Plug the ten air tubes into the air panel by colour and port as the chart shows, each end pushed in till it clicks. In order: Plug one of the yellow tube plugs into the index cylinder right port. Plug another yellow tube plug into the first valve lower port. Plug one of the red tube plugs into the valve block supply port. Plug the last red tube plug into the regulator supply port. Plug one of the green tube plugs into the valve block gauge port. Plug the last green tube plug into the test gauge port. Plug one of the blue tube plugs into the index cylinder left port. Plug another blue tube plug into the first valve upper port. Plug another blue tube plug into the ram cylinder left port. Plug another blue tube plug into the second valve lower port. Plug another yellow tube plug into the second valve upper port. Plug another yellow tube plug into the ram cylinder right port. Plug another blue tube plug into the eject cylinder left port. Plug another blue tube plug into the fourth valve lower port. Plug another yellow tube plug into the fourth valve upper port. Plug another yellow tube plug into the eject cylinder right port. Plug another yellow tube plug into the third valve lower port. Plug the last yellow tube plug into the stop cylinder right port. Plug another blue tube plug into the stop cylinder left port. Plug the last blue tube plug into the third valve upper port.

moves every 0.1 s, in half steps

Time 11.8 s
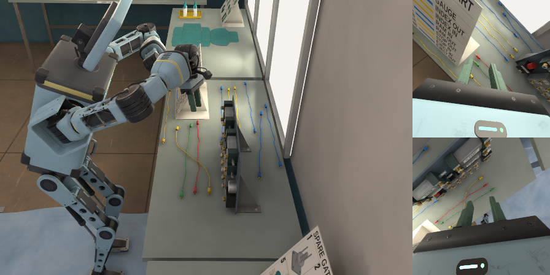C538 R495706564518596480459489410037e446662509 L472737665552576538559500419037e428692721

R546590470488528484500 L484562488500480502500e534486464
R538594476488530484500 L486560490500478500500e536484460
R530598482490530484500 L486560490500478500500e536488460
R524600488490530484500 L486560488500478500500e536506464
R518598492490530482500 L484560488498478500500e532526466
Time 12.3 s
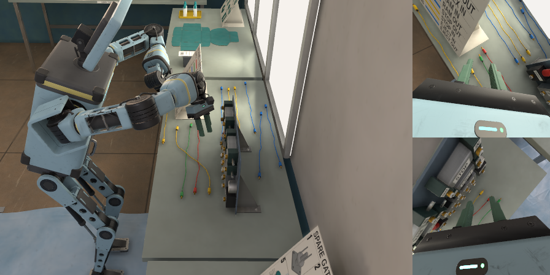C538 R503732559524590465434489426037e451672511 L468753662543576548574500433037e438690711

R512600496488530482500 L484562488498478502500e530536468
R510600498488532484500 L484562488500480502500e528542470
R508600498490532484500 L486560488500480500500e526544468
R508598496490530484500 L486560490500480500500e522542470
R508598496488530484500e518574542 L488562494500482500500e516542476
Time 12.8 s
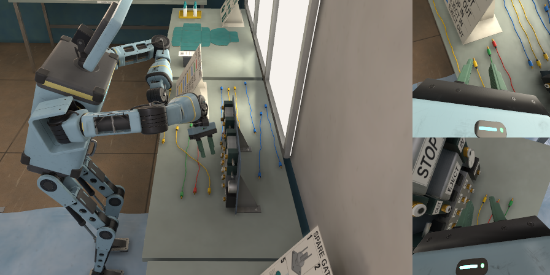C538 R506759558525582448414494450037e457685521 L464770659533577555586500449037e446701702

R508598498488530484500e514578544 L494562498500486500500e508540482
R506596494492524486500e508570538 L500560504500492500500e504534492
R508590488494514490500e504560526 L502554510
R506576484498506496500e502550514 L504544510
R506558486500502498500 L504534508
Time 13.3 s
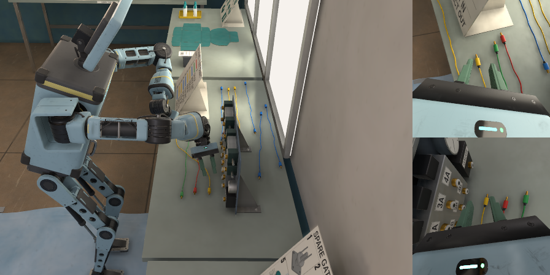C538 R508783555523577440407500464037e459704530 L465784661530576557589500454037e447710700

R504536490 L502522504
R502524494 L502514504
R502510496 L502506502
hold
hold
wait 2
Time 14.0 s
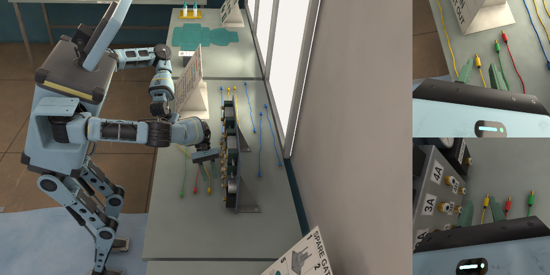C538 R508787554523577440407500464037e459707530 L465787662530577557589500454037e446711700

R498518496 L502518508
R498536492 L504534514
R498548490 L506544514
R500544492 L506540512
R498538494 L502536508e498514498
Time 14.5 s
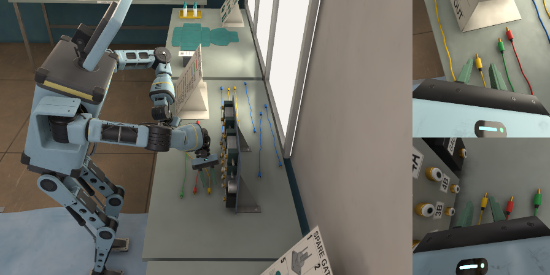C538 R508795552523577440407500464037e458713531 L466794664530577557589500454037e445716700

R500528496 L502526506e500508496
R500518500 L502518502e500508498
R500512500 L500512500e500506498
R500504500
hold
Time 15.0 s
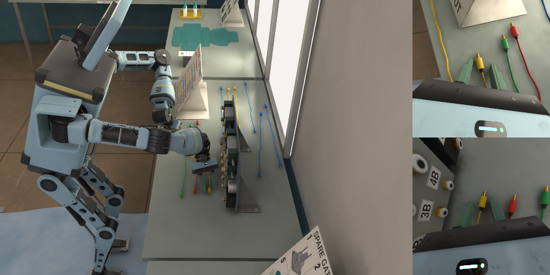C538 R508801551523577440407500464037e458716532 L466800665530577557589500454037e445718699

hold
R500502500500500502463 L500500500498500500463
hold
hold
hold
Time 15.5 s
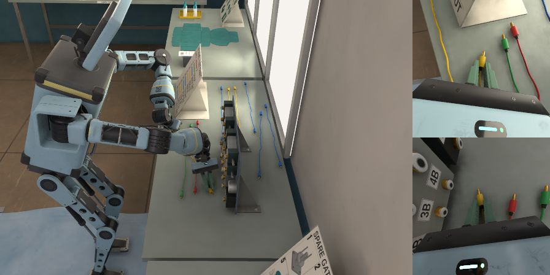C538 R508801552523577440407500464012e458717532 L466800665530577556589500454012e445718700

hold
hold
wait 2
L500500500500500500522
hold
hold
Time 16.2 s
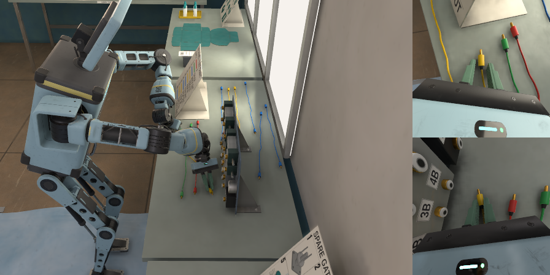C538 R508801552523577440407500464012e458717532 L466800665530577556589500454026e445718700

hold
hold
hold
L498478496
L496456490502500500500
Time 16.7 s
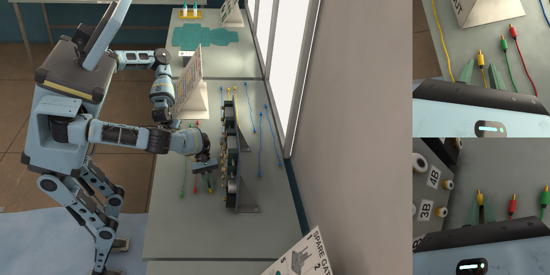C538 R508801552523577440407499464012e458717532 L466798665530577556589500454034e445717700

L494446488
L492450488e506472498
L496462492
L498476494
hold
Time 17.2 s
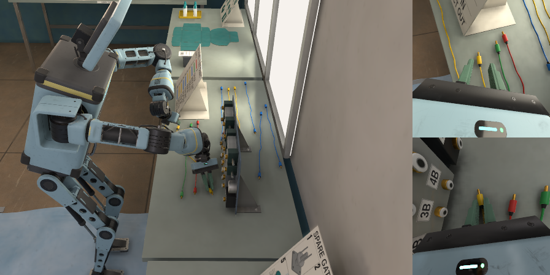C538 R508801552523577440407500464012e458717532 L465787662530577557589500453034e446711700

L500498498
hold
hold
L500500500
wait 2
L506518512500504500500
L512536522500506500500
L512546524500506500500
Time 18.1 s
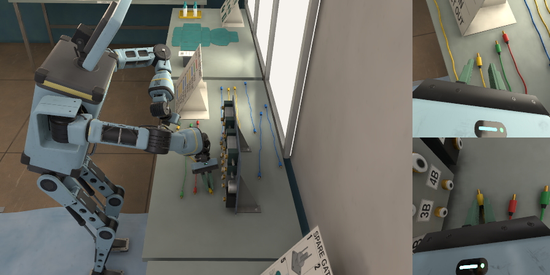C538 R508801552523577440407500464012e458717532 L466790664531576556587500452034e445713701

L510546520500506500500
L508538514
L506528508500502500500
L502518504e494520504
L500512500e492520506
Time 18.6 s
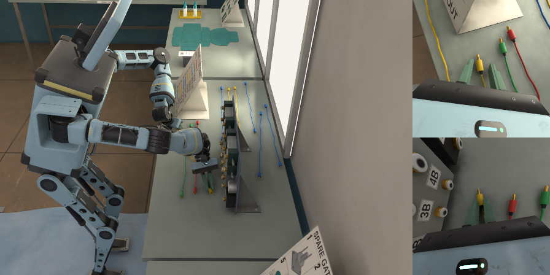C538 R508801552523577440407499464012e458717532 L468799668533576556586500449034e443718703

Le494512504
hold
hold
L500502500500500500466
hold
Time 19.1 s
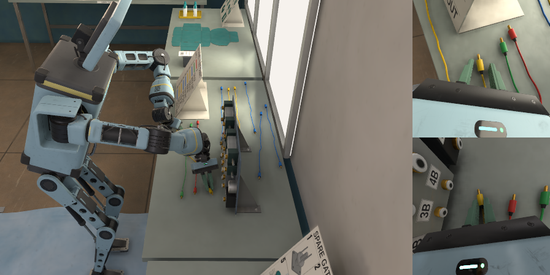C538 R508801552523577440407499464012e458717532 L468800668533576556586500449030e442719703

hold
hold
hold
hold
R500478502e504480498 L502484498
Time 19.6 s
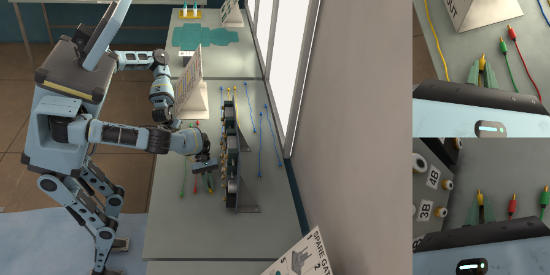C538 R508801552523577440407499464012e458717532 L468800667533576556586500449012e442719703

R498456508e506462494 L504464494
R494442518500490498500 L508444488500504500500
R490448528500480500500 L512438480500510500500
R492462532500470500500 L522438468500518500500e512460492
R492482532498466500500 L528448462500524500500
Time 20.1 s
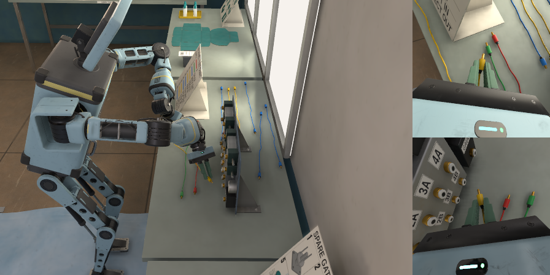C538 R506788558533577445414500448012e459706529 L472785662538577552580500440012e444712704

R492492534500464500500 L532456458500528500500
R492494536500462500500 L534458460500528500500
R492492534500462500500e500478498 L532458460500528500500
R492492534500464500500 L532458458500530500500
R492490536500464500500 L532458458500530500500
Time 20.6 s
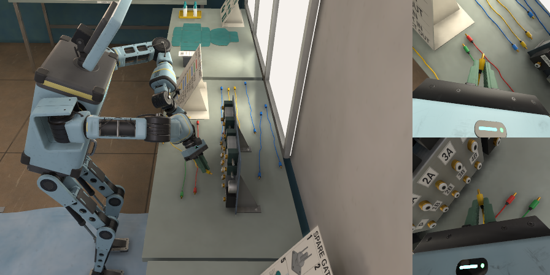C538 R503786567550577459437500422012e459701528 L480773651551577540561500421012e446703701

R490492536500462500500 L530460458500528500500e506466492
R490492536500462500500 L530458460500528500500e504464492
R488492536500464500500 L530458460500528500500e502468494
R488492536500464500500 L530458458498528500500e500472496
R488492536500462500500 L530458458498530500500e500472494
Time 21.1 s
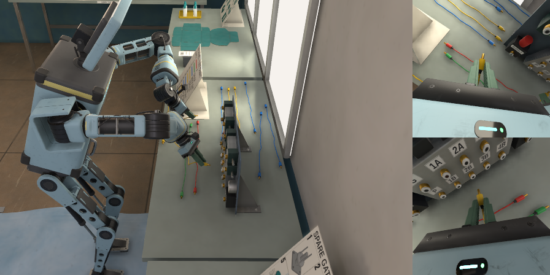C538 R500784576560576477465500406012e459697527 L488763641559577526541500409012e447695698

R490490536500462500500 L532458458500530500500
R490494536500464500500 L530460458500528500500
R496500534500466500500 L530456458500528500500
R504510530500468500500e500518488 L528460460500528500500
R518526518500480500500e500532490 L524464464500526500500
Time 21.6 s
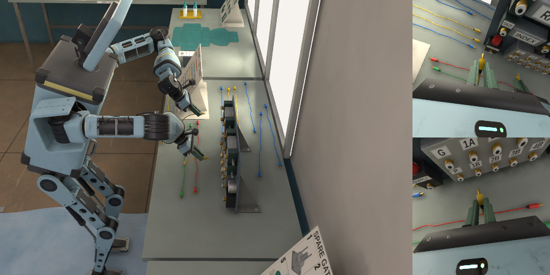C538 R499784586564576499499500400012e459696524 L497750628564577508512500401012e447688697

R530536506 L522470470500522500500
R526532500 L516476476500516500500
R516522500 L512484484498510500500
L506490492498506500500
R502502500 L500498498500502500500
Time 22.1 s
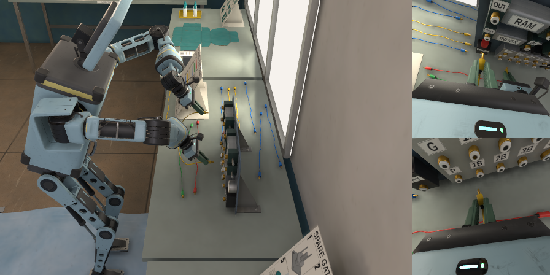C538 R504790586564576500500500400012e459702525 L500746624564577500501499400012e447685697

R500500500
hold
hold
hold
R512498494e500510490
R524500486e498518478
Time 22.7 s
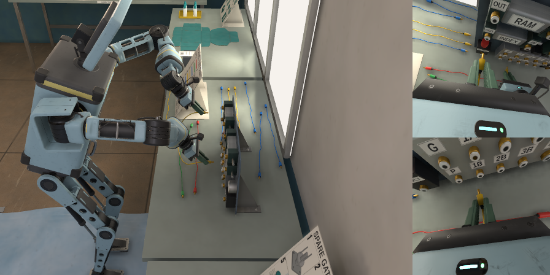C538 R505790586565576500500500400012e459703524 L500746624564577500501500400012e447685696

R528502486e498516482
R526498492 L502498500
R518498496
R514498498
R512500500
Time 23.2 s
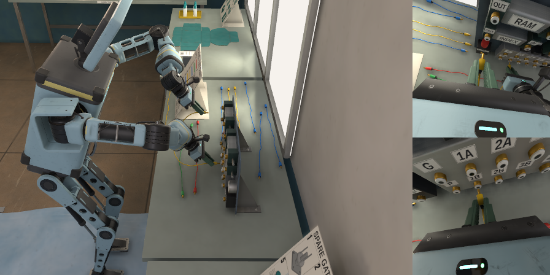C538 R511790584565576500500500400012e459705522 L500746624564577500501500400012e447685696

R512500500
R514500500
R514500500
R512500500
hold
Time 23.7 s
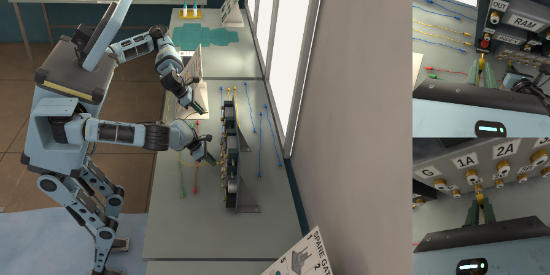C538 R513790584564577500500500400012e459705523 L500746624564577500501500400012e447685696

hold
hold
hold
R516498498500498496500
R526494496
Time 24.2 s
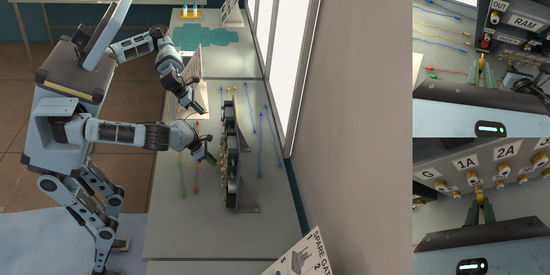C538 R514790584564577500501500400012e459706522 L500746624564577500501500400012e447685696

R534492494500500494500
R540490492500502492500
R544490492500502490500e500496508
R542488490
R542488490498502488500
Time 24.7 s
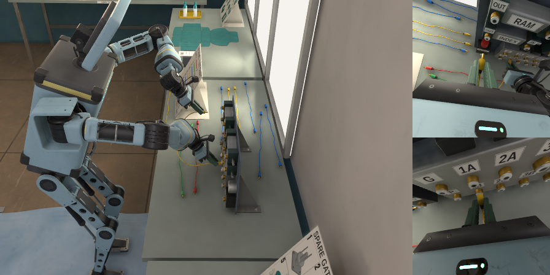C538 R516790584563578501502501400012e459705523 L499745624564577500501500400012e447685696

R540490490498502488500
R520496496498502492500
R500500500498502496500
R496502502
hold
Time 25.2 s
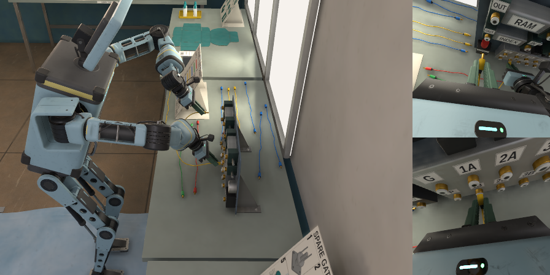C538 R516790584564576500501499400012e459705523 L500746624564577500501500400012e447685696

hold
hold
R496502502500500500514
hold
hold
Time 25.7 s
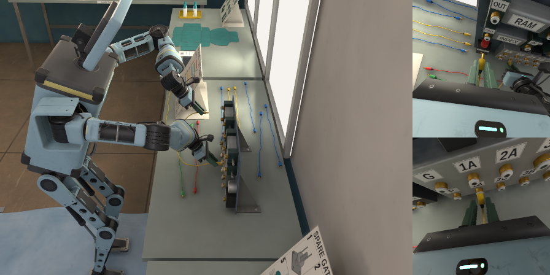C538 R515791584565576500501499400026e459706523 L500746624564577500501500400012e447685696

hold
R500498498
R494490500 L500498506
R484478500 L500498504
R468462498e500466486 L500498470
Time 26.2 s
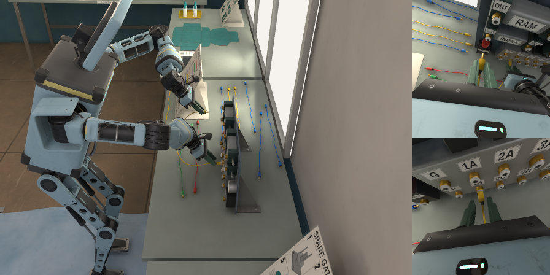C538 R513788584565576500501499400026e459704522 L500746624564577500501500400012e447685697

R458456486e496458472 L500500432e530494436
R460466454e490464446 L499500410e534494416
R466480422502500502500e482474424 L499498404e530498410
R471496404e476482412 L499500404e523502408
R477502404e467502406 L501500406500500498500
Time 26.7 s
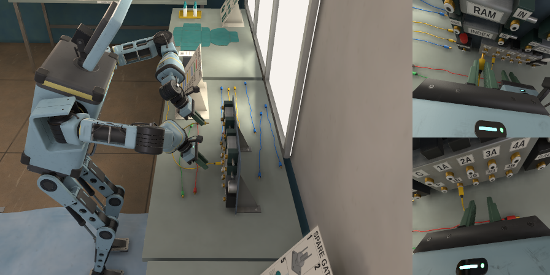C538 R504781569564576501501500400026e455696506 L500745602564577501501500400012e455684676

R479508412e463520408 L508512418
R484506424 L518522432
R490504444 L528530462
R494502462e478508464 L530534488
R496502480e486508478 L524528500
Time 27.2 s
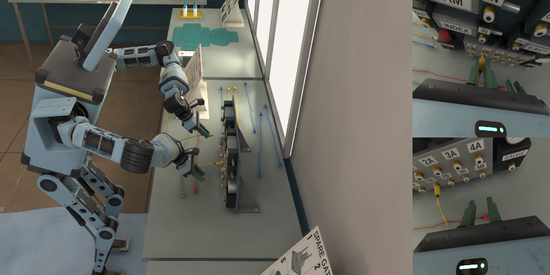C538 R500782551564577501501501400026e447699488 L506753587564577501501500400012e457690661

Re494504490 L514516502
L506508500
L502502500
hold
hold
hold
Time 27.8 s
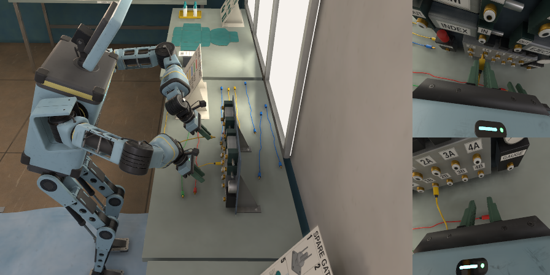C538 R500782551564577501501500400026e446700487 L507754587564577500501500400012e458692660

L512500506
L522500510
L524500510
L520498506
L516498504
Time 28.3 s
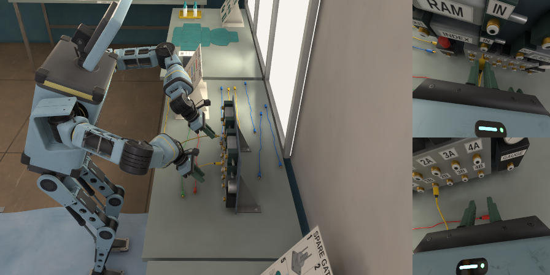C538 R500782551564577501501500400026e446700487 L513754589564577500501500400012e458692661

L514500500
L512502500
L512500500
L514500500
L514500500
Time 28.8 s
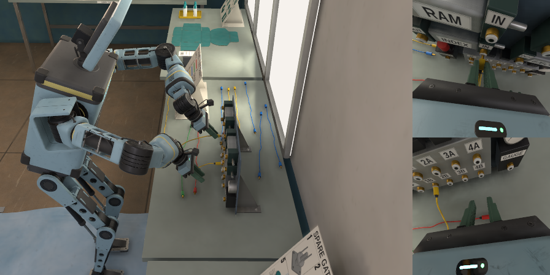C538 R499782551564577501501500400026e446700487 L515754589564577500501500400012e458693661

L514500500
hold
hold
hold
L518498504500500496500
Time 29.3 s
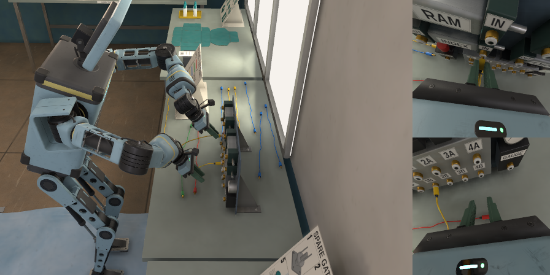C538 R499782551564577501501500400026e446700487 L516754589564577500501500400012e458693660

L528496506
L536496510500500494500e500496498
L542494512500500490500
L546494512
L544492514
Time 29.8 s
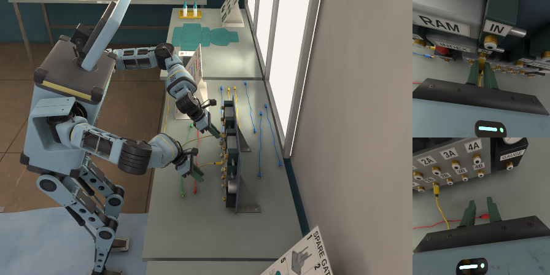C538 R499782551564576501501500400026e446700487 L518754589564577499499500400012e458693660

L546492514
L542492514
L522496508500496492500
L502500500500496496500
L498500500
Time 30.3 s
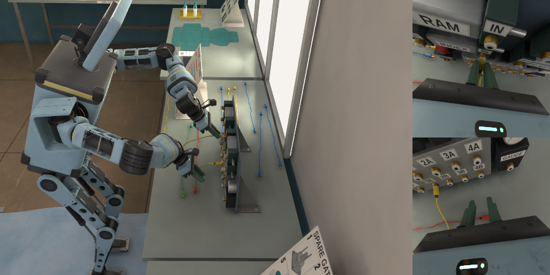C538 R500782551564577501501500400026e446700487 L518754589564577500500500400012e458693660

hold
L500500500
hold
hold
hold
R500500500500500500507 L498500500502500500514
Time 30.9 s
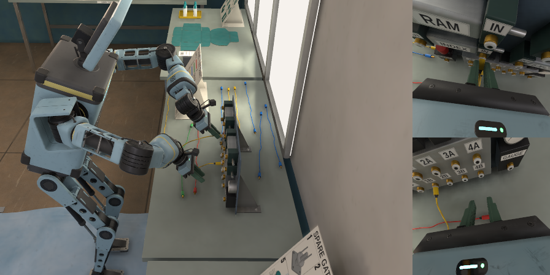C538 R500782551564577501501500400026e446700487 L518754589564576500501500400012e458694660

hold
hold
hold
R500498494500504500500 L496494500
R500494486500510500500 L488484500
R500490474500516500500 L474470502e496472512
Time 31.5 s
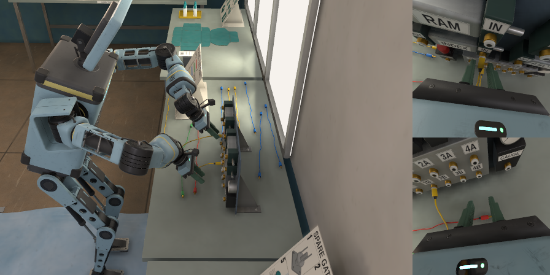C538 R500782550564577499498500400033e446700487 L517753589564576501501500400026e458693660

R502486466500524500500 L460456504500498500500
R500484460500528500500 L458458518500488500500
R500484456500530500500 L464480538500474500500
R500484454500532500500e496490494 L474500552500466500500
R502484454500532500500e496488496 L480510558500464500500
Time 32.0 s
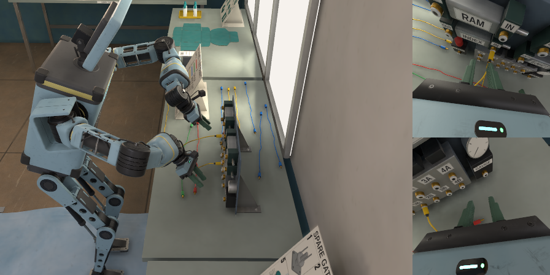C538 R500778538562577482472501404033e444698484 L507746596564576511517500401026e457687664

R500482458500532500500e496492496 L482516558500462500500
R500482460500532500500e498494498 L482516558500462500500
R500486464500530500500e502496504 L480522558500464502500
R500482470500530500500 L482520556500464500500
R498482478500532500500 L480522556500462500500e500508510
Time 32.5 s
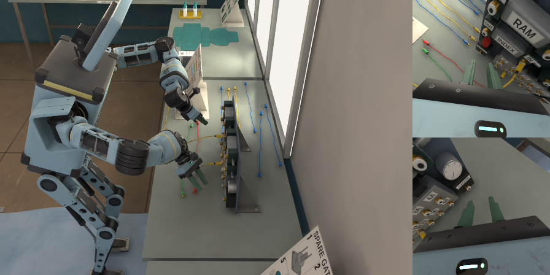C538 R500773528554577465445501416033e444696484 L502750612556576532549500413026e457689668

R498484482500532500500 L480526558500462500500
R498484488500530500500 L480528556500464500500
R498484492498532502500 L478534556500464500500
R498484498498532502500 L480538556502464500500
R498484504500532500500 L480540556502464500500e500526514
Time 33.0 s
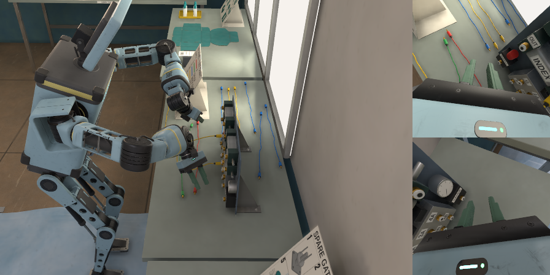C538 R500768525540577450423499437033e447696488 L496759628542576549576500435026e457695673

R498484510500530498500 L478544554500462500500e498526518
R498484516500530500500 L478546554500462500500e498530518
R498482520500532500500e520494538 L478550554500464500500e496534522
R496484522500532500500 L478554556500464500500e494536524
R498482524500530500500 L478554554500464500500e492536524
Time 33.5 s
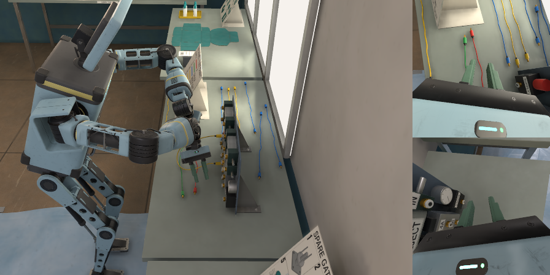C538 R499765528526577441409500459033e452696498 L490770641525576560593500462026e456703678

R496484524500530500500 L478556552500464500500e492536522
R496486522500530500500 L478552550500466500500
R498488520500526500500e512486536 L482544542500470500500
R500490516500520500500e510478534 L486534534500476500500
R500490512500514500500e506480526 L490526524500484500500
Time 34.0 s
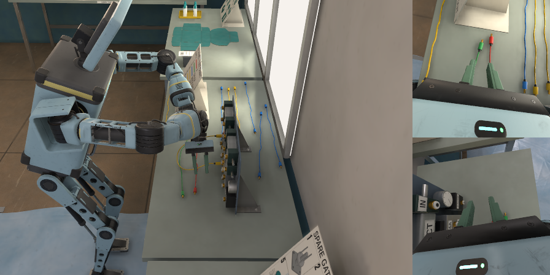C538 R499761534510576436401500485033e455694507 L485784654505576565600500493026e453712684

R498496508500508500500e504490516 L492516514500490500500
R500498504500504500500
L500502502
L502498500
hold
